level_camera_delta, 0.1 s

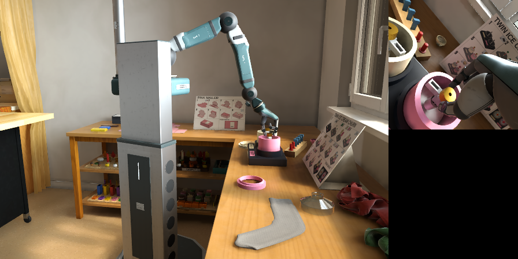R 388 317 1540, 0 100 0, 100 0 0, 17, tips 16 25 124, 16 69 126, 6 44 70. Base. Camera 1224, 0 19 98, 100 1 0

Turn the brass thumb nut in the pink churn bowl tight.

R500500500500500500494t483506500i515494500m500500499 B500500500
